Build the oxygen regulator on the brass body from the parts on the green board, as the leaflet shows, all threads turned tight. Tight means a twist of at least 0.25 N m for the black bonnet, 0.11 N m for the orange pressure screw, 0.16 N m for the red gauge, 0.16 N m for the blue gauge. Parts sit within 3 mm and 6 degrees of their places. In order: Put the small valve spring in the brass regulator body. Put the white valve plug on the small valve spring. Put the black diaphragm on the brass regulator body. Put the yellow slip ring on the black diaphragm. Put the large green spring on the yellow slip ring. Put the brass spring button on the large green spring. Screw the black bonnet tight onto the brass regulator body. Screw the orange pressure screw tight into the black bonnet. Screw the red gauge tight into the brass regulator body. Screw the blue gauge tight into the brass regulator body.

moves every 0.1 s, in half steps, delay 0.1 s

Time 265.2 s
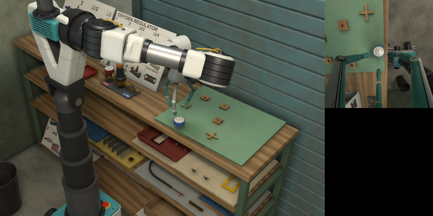C536 R522758600500600500404499471061t500463700i532518699m468518699e542658515

R500526497
hold
hold
hold
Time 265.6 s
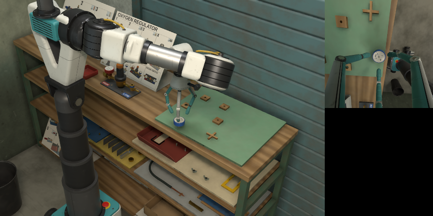C536 R523764599500600500408500462061t500463700i532518699m468518699e542660515

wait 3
R496498502
Re500494500
hold
hold
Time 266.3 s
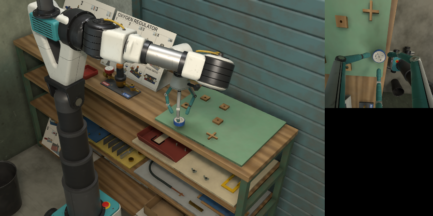C536 R523764599500600500408500462061t500463700i532518699m468518699e542660515

hold
hold
R500510497
R500524494
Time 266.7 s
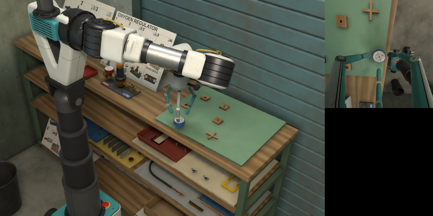C536 R523764599500600500408500462061t500463700i532518699m468518699e542659516

R500534494
R498536496
R498530499
R496522499
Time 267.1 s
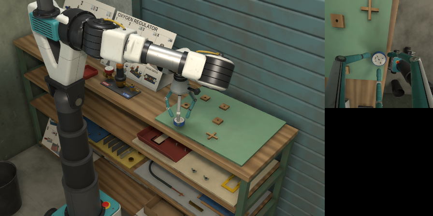C536 R523770598500600500408500462061t500463700i532518699m468518699e542661516

hold
hold
R497500500
hold
hold
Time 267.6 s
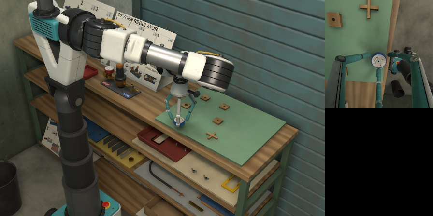C536 R523772598500600500408500462061t500463700i532518699m468518699e542662517

hold
Rt500505500i496498500m504498500
hold
Rt500505500i496498500m504498500
Rt500505500i496498500m504497500
Rt500505500i496498500m504497500
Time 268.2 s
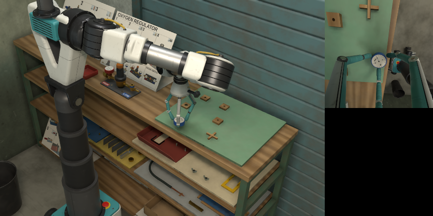C536 R523772598500600500408500462052t500468700i529517699m472516700e542662517

Rt500505500i496498500m504498500
Rt500501500i499499500m501500500
Rt500505498i494496498m507496498
Rt500509497i488493496m512493496
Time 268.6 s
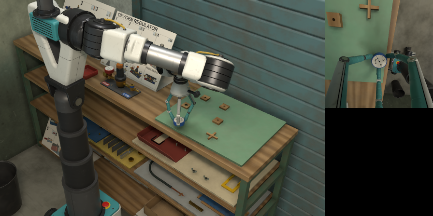C536 R524772598500600500408500462046t500472700i526516700m474515700e542662517

Rt500512497i485491496m515491496
R497488500500498500500i486492496
R496470502500496500500
R486452514500486500500
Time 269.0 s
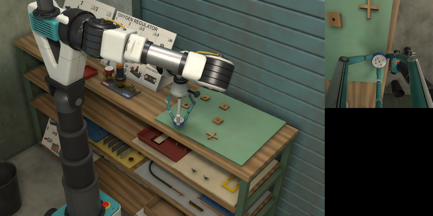C536 R523771598500600500408500461044t500473699i525515699m475514699e542662517

R468444538500472500500
R446450564500460500500e521490565
R428460588500454500500e527500599
R419472599498452499500e526508621
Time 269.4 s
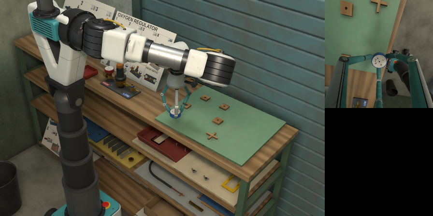C536 R518764605500600500415500447044t500473699i525515699m475514699e544661521

R415476603498452499500e519512632
R414478605500452500500e512506634
R414478605502452501500e504500634
R414480605502452501500
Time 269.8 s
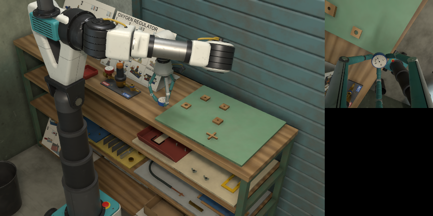C536 R505760622500600499433500426044t500473699i525515699m475514699e548662543

R412480604502452501500
R412480604500452500500
R412478604500452500500
R414478605501452498500
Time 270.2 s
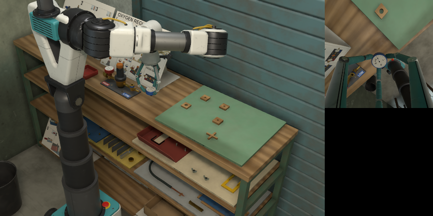C536 R491757639500600499456499410044t500473699i525515699m475514699e546662567

R414478605503452500500
R413482602502450501500
R415486601502450501500
R428500585502454501500
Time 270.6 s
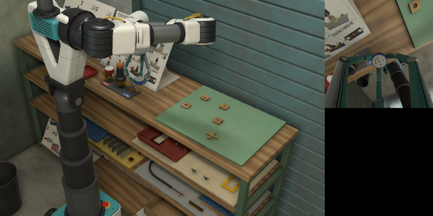C536 R477754657500600500482500402044t500473699i525515699m475514699e539661589

R450522559503462500500e458510564
R471536531501474498500e476514535
R488536511
R495524503502494501500
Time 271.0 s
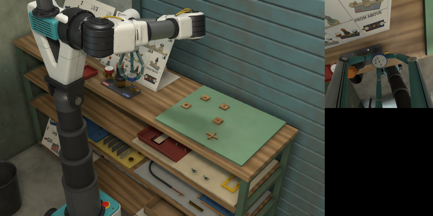C536 R470757666500600500502500400044t500473699i525515699m475514699e531662602

hold
hold
hold
hold
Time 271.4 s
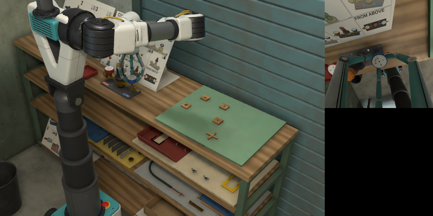C536 R469760667500600500504500400044t500473699i525515699m475514699e531664603

R497498500498500499500
R496500502496500499500
R495502503493500499500
R495502503493500499500
R496504502494500500500
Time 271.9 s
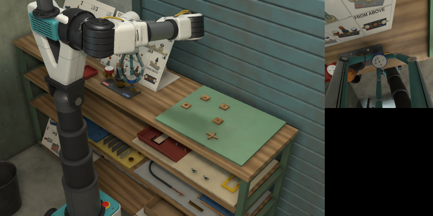C536 R469761667500600498504498400044t500473699i525515699m475514699e530664604

R497506500
R497510500
R497510500
R497508500
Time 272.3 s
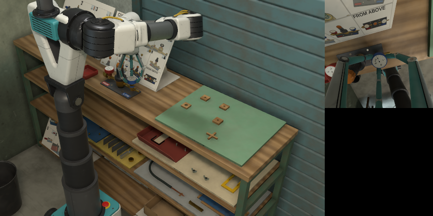C536 R469762667499600496504496400044t500473699i525515699m475514699e529665605

hold
hold
R500500497506548505500i484491496m516491495
R501500496512594510500t500512497i482490495m517490494
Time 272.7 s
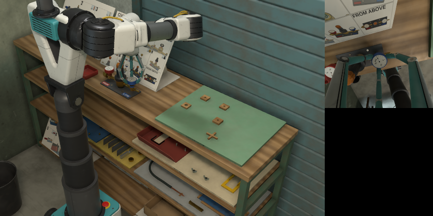C536 R469763667499600496504496400044t500473699i525515699m475514699e529665605

R504500493514630517500m517489494
R504500493512644520500
R502500494504648520500
R500500497497648516500t500513497i483491496m518490494
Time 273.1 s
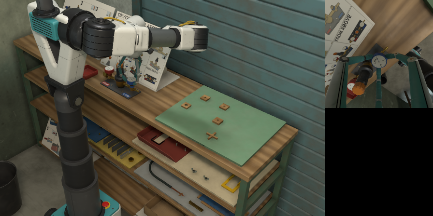C536 R469763667491599506438500422043t500473699i524515698m475514699e534672595

R498500499490648515500e500544469
R498500499487648515500
R498500499487648515500
R497500497486648514500
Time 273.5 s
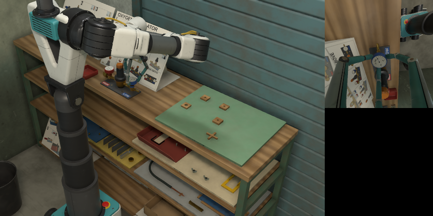C536 R470763666490599509401491494043t500473699i525515699m475514699e534680590

R497500497486646514500
R494500498486646514500t500511498i482489495m519489494e488546480
R494500498487648515500
R494500498487648515500
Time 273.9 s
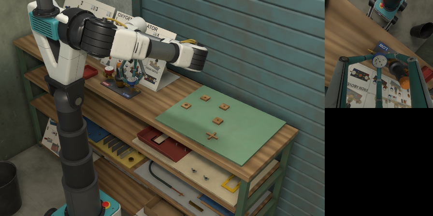C536 R470763666491599509430487570043t500474699i526515700m476515699e532687587

R494500498487648515500
R494500498484648515500e481548482
R493502499484648515500i480490494m516488495
R493502499484646515500
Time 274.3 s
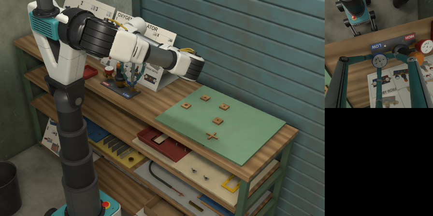C536 R470763666491599509507491599043t500474699i526515700m477515699e529696585

R493500499487646515500
R493500499487646515500
R493500502487648515500e465554483
R493500502487648515500t500513497i479492493m514490496
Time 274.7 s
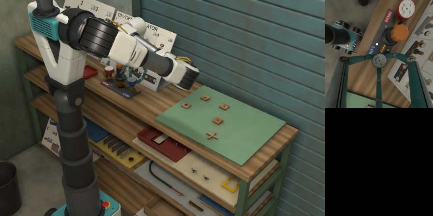C536 R469763666490599509579502562043t500473699i526514700m477514698e524704583

R493500502487648515500
R493500502487640515500
R496500502491600511500e469538490
R497500500495556506500i482491494m517491496
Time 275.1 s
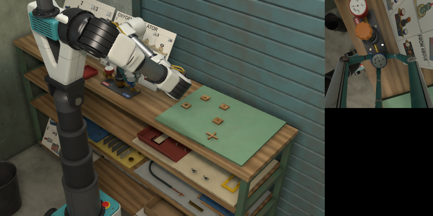C536 R469763666490599509598511485043t500473699i525515699m476513698e517713581

hold
hold
hold
hold
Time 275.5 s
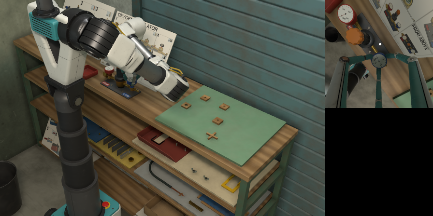C536 R469763666491599509594512469043t500473700i525514698m476513698e514716581

Rt500507498i490496498m508495499
R497502500502496501500t500501500i500500501m500500501
R497502500502490501500t500499500i501500500m499500500
R497500500503476500500t500498500i501501500m499501500
R497498500505442494500t500498500i501501500m499501500
R497498500511404491500t500497500i502501500m498502500
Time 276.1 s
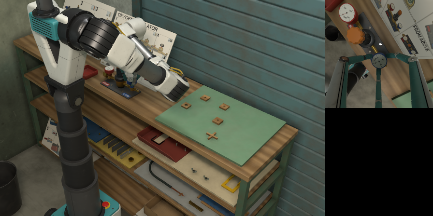C536 R469763666490599509596512473047t500471700i527516699m474514698e515716580

R497496500513376488500t500497500i503501500
R500496500513364488500i501500500e546442508
R500496500513360488500t500497500
R498498499513358488500t500498500m499501501
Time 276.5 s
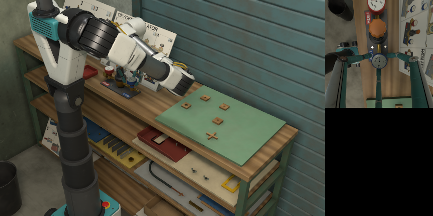C536 R469763666490599510594506534053t500468700i530517699m472516698e520709582

R497498500513358488500
R497498500514358486500i501500501e535446509
R497498500514360486500i501501500
R497498500514360486500
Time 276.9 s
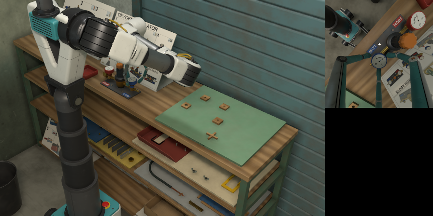C536 R469763666490599509541495591055t500466700i529517699m471517699e526700584

R498498499513358488500
R498498499513358488500
R498498499513358488500
R497498500514358486500e519450511
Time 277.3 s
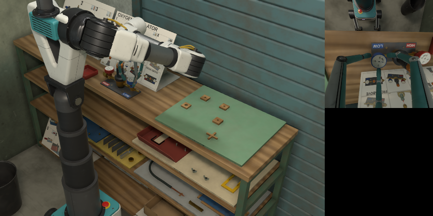C536 R469763666490599509462487592056t500466700i530517699m471517699e530692586

R497498500514358486500
R497498500514358486500
R496498499513360488500
R498498499513360488500
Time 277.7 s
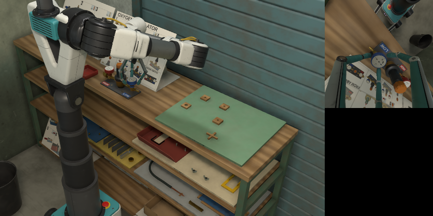C536 R469763666490599510407487534056t500466700i530517699m471517699e533684588

R497498500514360486500
R497498500514358486500e511454512
R497498500514358486500
R497498500513366488500
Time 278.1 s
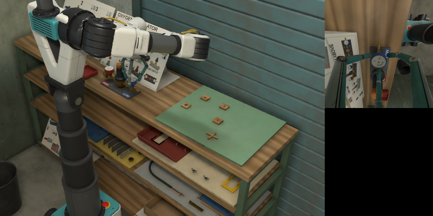C536 R469763666490599509410495456056t500466700i530517699m471517699e535677590

R497498500509404492500
R498498499507446495500
hold
hold
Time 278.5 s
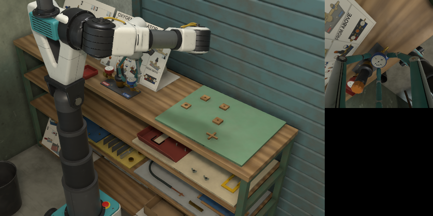C536 R469763666490599509451503413056t500466700i530517699m471517699e535672592

hold
hold
Rt500505500i496498500m504498500
R497498500498502499500
Rt500506500i496498500m504498500
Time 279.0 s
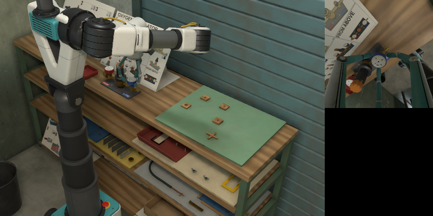C536 R469763666490599510454504412054t500467700i529517699m472516699e535672592

Rt500501500i496498500m504498500
R496498499500506500500i496498500m504498500
R496498499499516502500t500504499i498498499m503498499
R497498500495552506500t500510497i491495497m509495497
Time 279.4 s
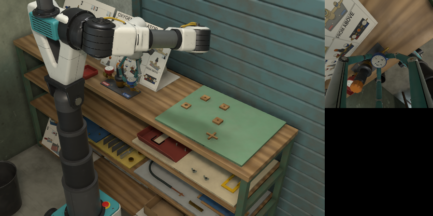C536 R469763666490599509452504412047t500470700i526515699m475515700e535672592

R497498500489594509500t500515496i484492496m515491495e499524489
R497498500487624512500t500516496i482491495m516489495
R497498497487638512500t500514497m516488495
R496498499486642514500
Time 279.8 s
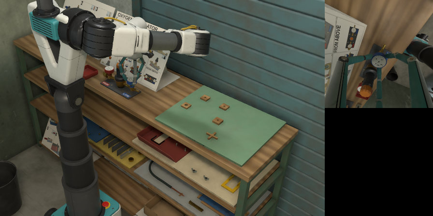C536 R469763666490599509420497440044t500472699i525514699m476515699e535675591

R496498499486644514500i482492495
R496500499486644514500e490542484
R496500499484644515500
R494500500484644515500m516487494
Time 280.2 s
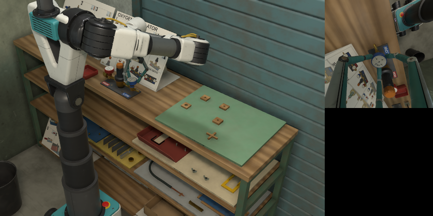C536 R469763666490599510402489517043t500473699i525514699m476515700e533683589

R494500500484644515500
R494500500486644514500
R496500502487644515500e486548480
R497502500487644515500
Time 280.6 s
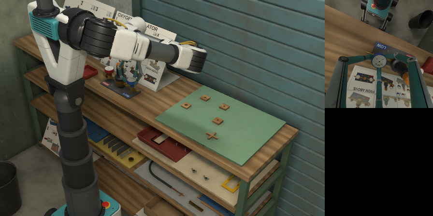C536 R469763666491599509446487583043t500473699i524514699m476515699e531690587

R497502500487644515500
R497502500487644515500
R497502500486646514500e474550481
R496502499486646514500i482493494m514487496
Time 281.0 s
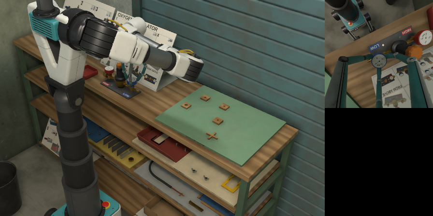C536 R469763666490599509525493597043t500472699i525514699m477515698e527698584

R497502500486644514500
R496500499487644515500
R497500500487644515500e464554480
R496500499487644515500
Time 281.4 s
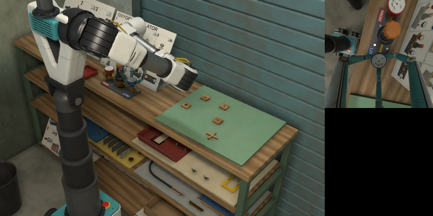C536 R469763666491599509588504547043t500472699i525513699m476514698e522707582

R496502499487638515500
R496502499491600511500
hold
hold
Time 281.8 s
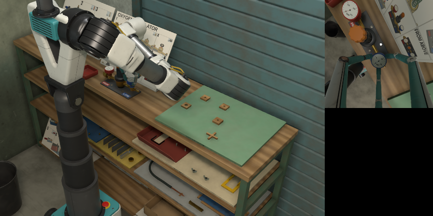C536 R469763666490599509596512473043t500472699i524514698m476513698e515715581

hold
hold
hold
Rt500507498i492497498m508495498
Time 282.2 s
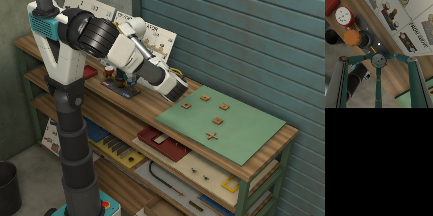C536 R469763666491599509593512464043t500471699i524514698m475513698e514716580

Rt500501500i500500501m500500501
R496502499502490501500t500499500i501500500m499500500
R497502500503476500500t500498500i501501500m499500500
R497500500507440495500t500498500i501501500m499501500e530470502
R497498500511400491500t500497500i501501500m498502500
R497496500513372488500i502500500m498502500
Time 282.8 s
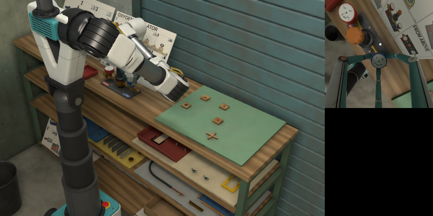C536 R469763666490599509596512477048t500469700i526516699m473514698e515715580

R497498500514360486500t500498500
R498498499514356486500t500498500i501500500
R498498499514354486500i501501501m499501501e542442509
R497498500514354486500
